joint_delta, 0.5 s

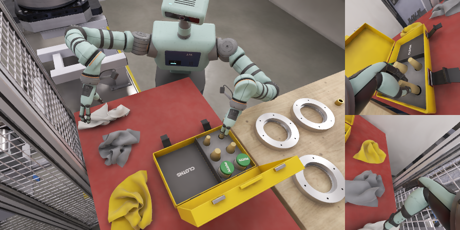R joints 122 90 -82 102 -126 98 -154, 578 -338 162, -1 0 -100, 96 -30 -1, 81, tips 13 -10 103, 18 89 104, 3 90 105. L joints 75 56 -23 107 103 -117 71, 581 184 80, 0 0 -100, -94 35 1, 9, tips 13 -29 105, 18 -52 105, 4 -50 105. Torso joints 134. Base. Camera 1039 -32 792, -59 0 -81, -5 100 3

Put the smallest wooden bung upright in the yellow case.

L474495502511474518489491t501493498i499504499m500503498
